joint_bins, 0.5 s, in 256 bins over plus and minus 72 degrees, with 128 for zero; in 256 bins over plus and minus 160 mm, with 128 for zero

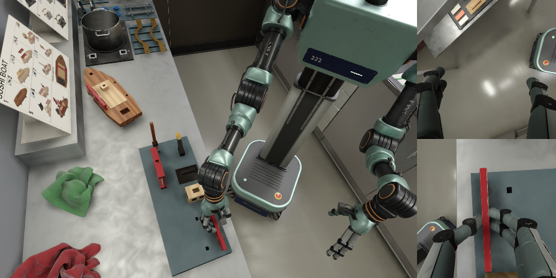R joints 48 -4 42 12 -76 43, 701 -143 65, 23 25 -94, 74 -67 0, 7, tips 0 -13 146, 12 11 147, -12 11 147. L joints 20 3 100 16 -104 10, 558 203 120, 25 -21 -94, -97 -11 -23, 126, tips 0 75 145, 12 -74 147, -12 -74 147. Torso joints 815. Base. Camera 948 -119 926, -52 -20 -83, -45 89 8

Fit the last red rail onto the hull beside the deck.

127 128 132 128 125 129 0 128 138 120 128 119 123 128 119 123 128 128 128 128 128 128 255 128 128 128 128 128 128 128 128 128 128 128 128 128
